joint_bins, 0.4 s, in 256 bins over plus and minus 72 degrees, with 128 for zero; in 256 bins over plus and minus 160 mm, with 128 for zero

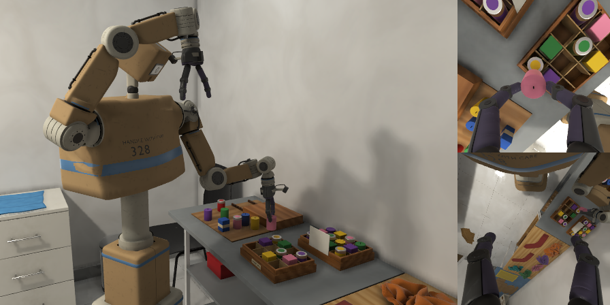R joints 161 -19 -125 52 58 104 -157, 239 57 709, 14 0 -99, 0 100 0, 126, tips 0 -74 146, 0 74 147. L joints 22 1 62 92 -60 -106 99, 333 499 160, 13 3 -99, 21 -98 0, 37, tips 0 27 146, 0 -27 146. Torso joints 680. Base. Camera 947 -972 781, -48 85 -21, 87 50 1

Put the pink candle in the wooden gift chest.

128 128 128 128 128 128 128 255 128 128 128 128 128 128 134 142 81 99 147 145 155 46 128 128 128 128 128 128 128 128 128 128
